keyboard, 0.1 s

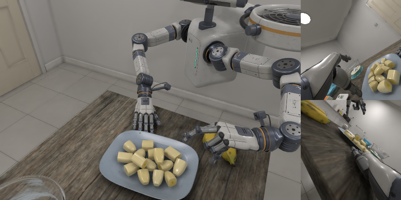R -8 672 687, 0 91 -40, 2 -40 -91, 26, tips 55 104 75, 26 140 101, 4 149 106, -18 144 98, -40 123 85. L 135 473 410, -73 68 -6, 68 73 -7, 96, tips 15 13 123, 24 -106 124, 7 -106 125, -10 -40 66, -21 -39 59. Camera 1390, 0 60 80, 100 0 0

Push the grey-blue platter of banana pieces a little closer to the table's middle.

R> d1 s4 z3
